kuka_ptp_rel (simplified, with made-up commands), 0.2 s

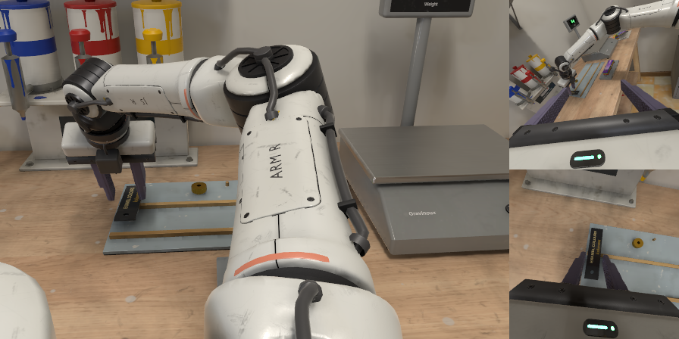R joints 104 22 -114 63 -95 62 57, 713 -205 55, 49 -10 -87, -21 -98 0, 42. L joints 59 37 -21 141 -97 77 4, 362 15 279, 39 -84 -38, -91 -29 -30, 128. Torso joints 315. Camera -45 -192 458, 85 -28 -44, -31 -95 1

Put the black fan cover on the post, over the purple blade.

R: PTP_REL {A1 -1.36, A2 -0.15, A3 -0.40, A4 -0.24, A5 -0.87, A6 -1.27, A7 0.62}
